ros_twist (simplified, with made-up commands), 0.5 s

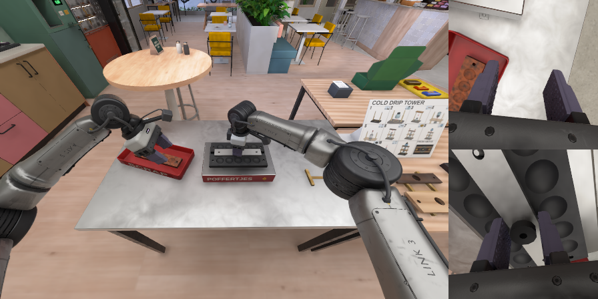R 651 -60 119, 0 0 -100, -97 25 0, 35. L 549 195 222, 0 -45 -89, -100 -1 0, 54. Base. Head 0 49. Camera 238 0 588, 66 0 -75, 0 -100 0

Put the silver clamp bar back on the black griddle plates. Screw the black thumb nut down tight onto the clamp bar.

right_twist: {linear: {x: 0.000, y: 0.001, z: -0.001}, angular: {x: 0.00, y: 0.00, z: 0.58}}
right_gripper: {position: 0.038}
left_twist: {linear: {x: 0.000, y: 0.000, z: 0.000}, angular: {x: 0.00, y: 0.00, z: 0.00}}
left_gripper: {position: 0.054}
cmd_vel: {linear: {x: 0.000, y: 0.000}, angular: {z: 0.000}}
head: {pan: 0.00, tilt: 0.00}
